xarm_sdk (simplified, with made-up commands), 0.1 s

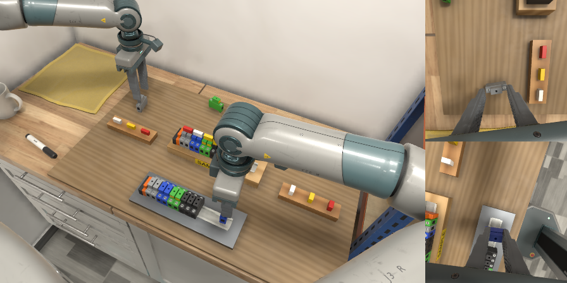R 433 -149 126, 0 -1 -100, -98 -20 0, 25. L 672 293 89, 0 0 -100, -98 -21 0, 44. Base. Camera 120 -258 748, 57 29 -77, 49 -87 4
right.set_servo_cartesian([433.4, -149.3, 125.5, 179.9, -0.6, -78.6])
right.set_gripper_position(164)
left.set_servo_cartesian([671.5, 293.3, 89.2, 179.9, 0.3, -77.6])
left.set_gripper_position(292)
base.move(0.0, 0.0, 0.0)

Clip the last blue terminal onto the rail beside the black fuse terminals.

right.set_servo_cartesian([431.3, -104.3, 121.1, 180.1, -0.2, -85.8])
right.set_gripper_position(0)
left.set_servo_cartesian([671.0, 293.9, 88.6, 179.9, 0.3, -77.6])
